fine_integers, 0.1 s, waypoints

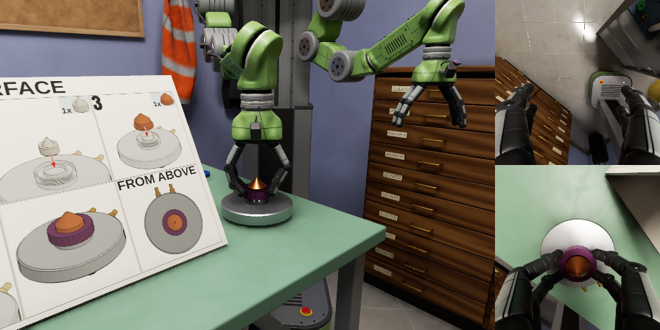R 637 -21 55, 0 0 -100, 7 -100 0, 41, tips 19 -28 146, 18 29 146, -18 29 146, -18 -29 146. L 359 391 144, 0 0 -100, 0 -100 0, 126, tips 18 74 147, 18 -74 147, -18 -74 147, -18 74 147. Base. Camera 1264 26 270, -96 -10 -26, -10 99 -1
63717,-2149,5465,31378,1161,28,4149,1896,-2802,14570,1842,2947,14579,-1842,2932,14578,-1842,-2916,14585,35873,39138,14431,-31400,9,-2,12610,1842,7400,14658,1842,-7408,14653,-1842,-7408,14653,-1842,7407,14654,0,0,0

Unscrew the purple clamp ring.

63705,-2078,5408,31255,3148,18,2649,1889,-2888,14566,1842,2827,14575,-1842,2814,14573,-1842,-2905,14681,35825,39126,14413,-31393,9,-22,12610,1842,7400,14657,1842,-7408,14653,-1842,-7408,14653,-1842,7407,14654,-10,-23,-5
